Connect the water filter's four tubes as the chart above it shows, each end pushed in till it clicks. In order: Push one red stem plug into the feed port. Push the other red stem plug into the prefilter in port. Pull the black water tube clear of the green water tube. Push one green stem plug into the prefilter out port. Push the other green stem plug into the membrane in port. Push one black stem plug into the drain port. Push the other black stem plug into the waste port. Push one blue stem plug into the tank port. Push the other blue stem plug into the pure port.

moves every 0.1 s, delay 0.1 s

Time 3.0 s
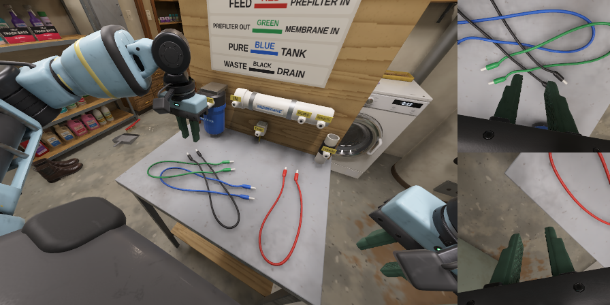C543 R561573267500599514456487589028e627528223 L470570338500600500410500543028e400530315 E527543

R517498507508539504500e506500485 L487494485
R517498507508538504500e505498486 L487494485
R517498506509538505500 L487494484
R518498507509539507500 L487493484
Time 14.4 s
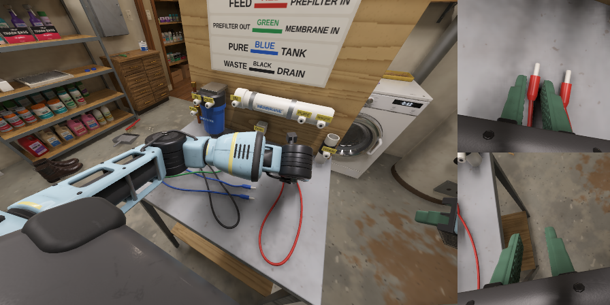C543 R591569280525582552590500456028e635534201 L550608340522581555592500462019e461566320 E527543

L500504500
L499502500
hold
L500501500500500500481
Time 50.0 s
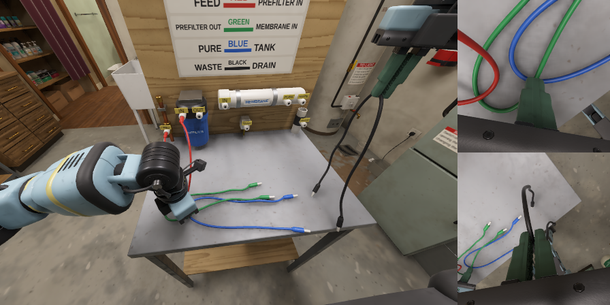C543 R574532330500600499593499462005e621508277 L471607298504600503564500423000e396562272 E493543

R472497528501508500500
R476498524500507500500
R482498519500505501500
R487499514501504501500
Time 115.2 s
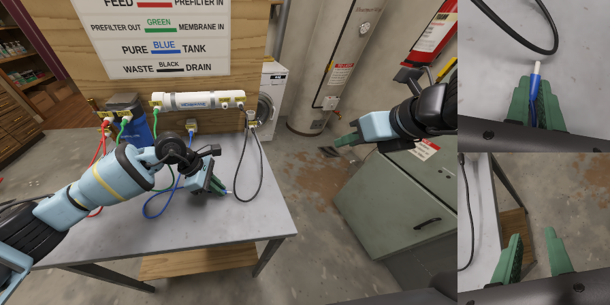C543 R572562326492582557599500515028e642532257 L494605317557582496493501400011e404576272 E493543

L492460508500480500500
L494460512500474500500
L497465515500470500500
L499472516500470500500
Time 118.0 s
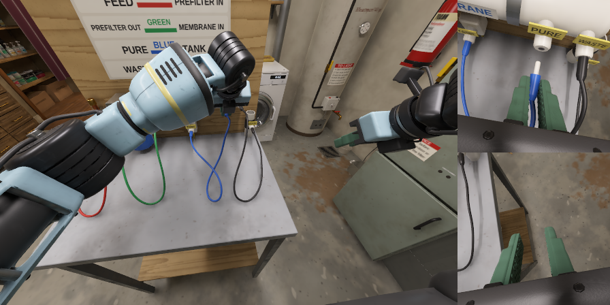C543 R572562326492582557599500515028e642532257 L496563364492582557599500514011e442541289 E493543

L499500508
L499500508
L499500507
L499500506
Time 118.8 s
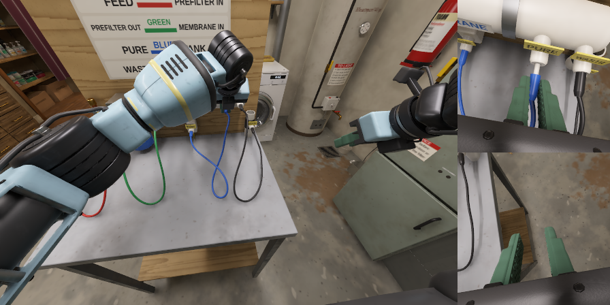C543 R572562326492582557599500515028e642532257 L495563370493582557599500513011e445540289 E493543

L498500509
L498500509
L498500509
L498500511
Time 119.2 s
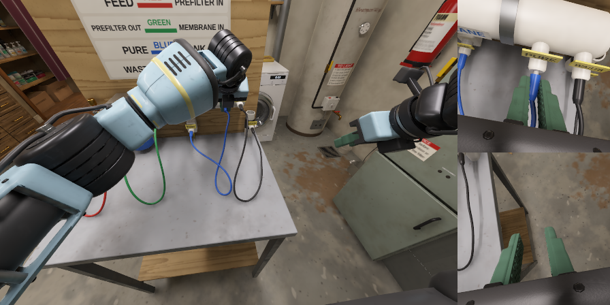C543 R572562326492582557599500515028e642532257 L495563372493583556599500513011e448539289 E493543

L498500511
hold
L498500507
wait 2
L498500504
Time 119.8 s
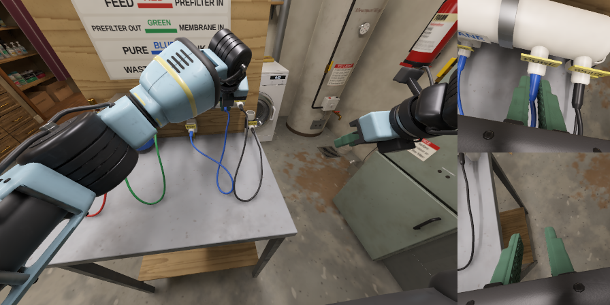C543 R572562326492582557599500515028e642532257 L495563374492583555599500514011e450538289 E493543

L499500500
L499500499
L499500498
hold
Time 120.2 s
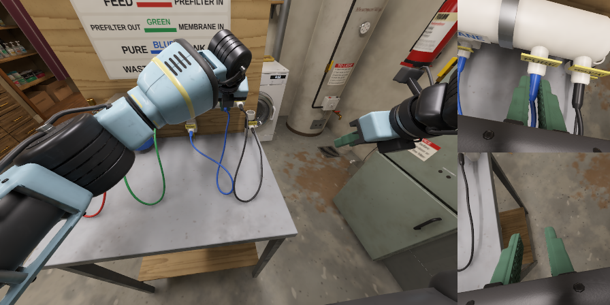C543 R572562326492582557599500515028e642532257 L495563373493582557599500513011e448539288 E493543

L500500498
hold
hold
L500500499500500500500
hold
hold
hold
L500500500500500500500
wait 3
L500500500500500500517
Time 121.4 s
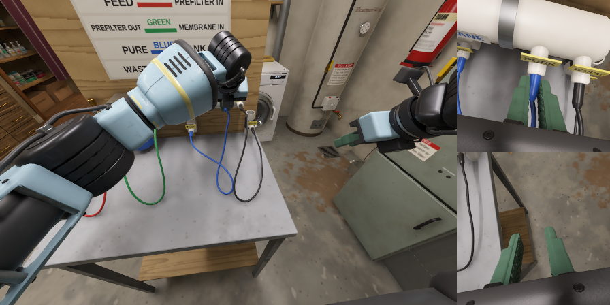C543 R572562326492582557599500515028e642532257 L495563373493582557599499513011e447539288 E493543

hold
hold
hold
L500498498
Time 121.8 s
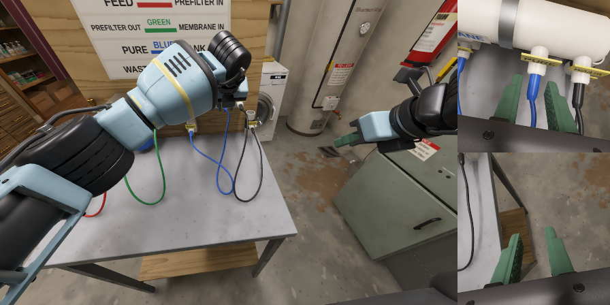C543 R572562326492582557599500515028e642532257 L495563373493582557599499513028e447539288 E493543

L500491493
L498485487
L491484480
L480487475
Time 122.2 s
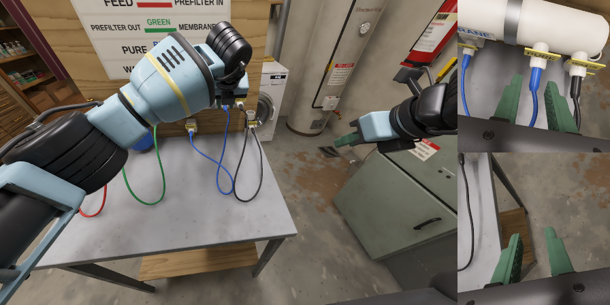C543 R572562326492582557599500515028e642532257 L494558369493581558599499513028e445538288 E493543

L468494472
L460501471
L457504470
L457505470
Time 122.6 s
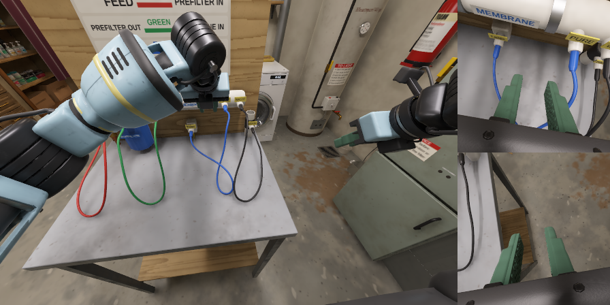C543 R572562326492582557599500515028e642532257 L481556356493581558599499513028e427541287 E493543

L457504470e451505485
L456504470e450499481
L456504470499499500500e454501479
L456505469e456504476
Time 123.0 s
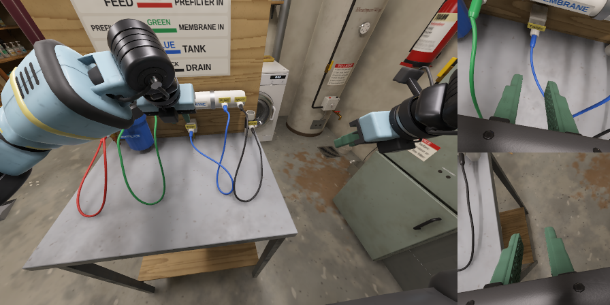C543 R572562326492582557599500515028e642532257 L462558343493581558599499513028e406543280 E493543

L457504470e455497471
L456504470e455495466
L456504469
L457504470
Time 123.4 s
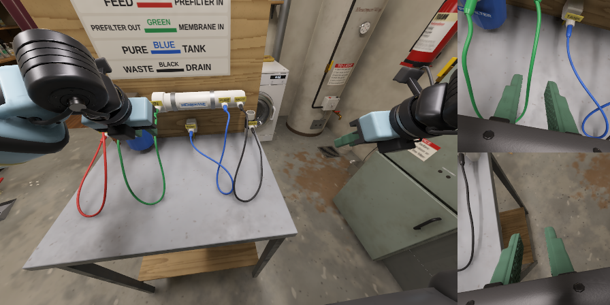C543 R572562326492582557599500515028e642532257 L443559329492581558599499514028e386543267 E493543

L457505470
L457504470
L458503470499500501500
L459503471
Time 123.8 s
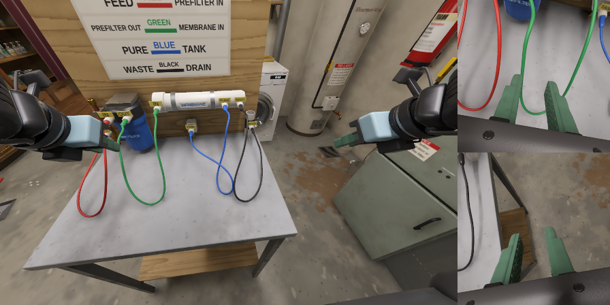C543 R572562326492582557599500515028e642532257 L425561315493581558599499514028e371545248 E493543

L463503474
L469503478
L476502484
L483502489
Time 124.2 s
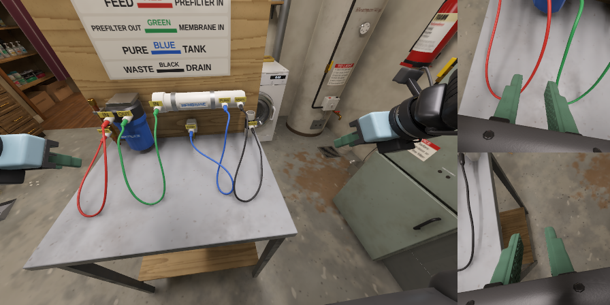C543 R572562326492582557599500515028e642532257 L410562304492582557599500514028e361545227 E493543

L491500494
hold
hold
hold
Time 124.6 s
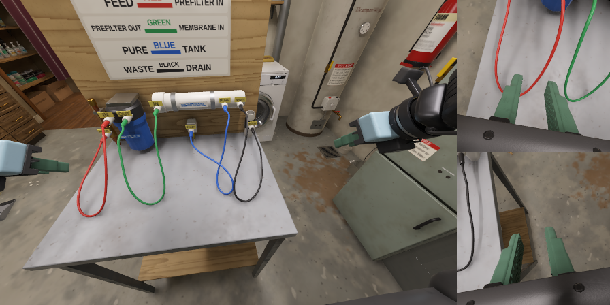C543 R572562326492582557599500515028e642532257 L407562301492582557599500514028e360544220 E493543

hold
hold
hold
hold
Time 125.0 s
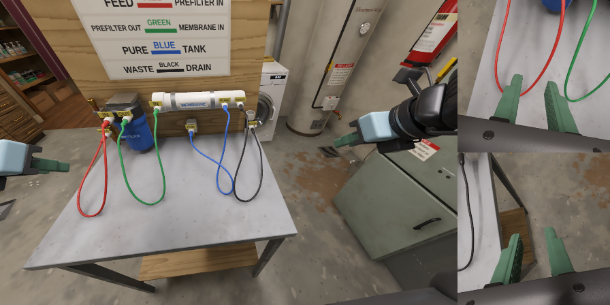C543 R572562326492582557599500515028e642532257 L407562301492582557599500514028e360544220 E493543

hold
hold
hold
hold
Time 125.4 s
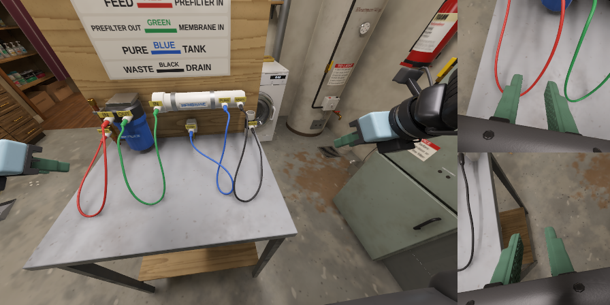C543 R572562326492582557599500515028e642532257 L407562301492582557599500514028e360544220 E493543

done
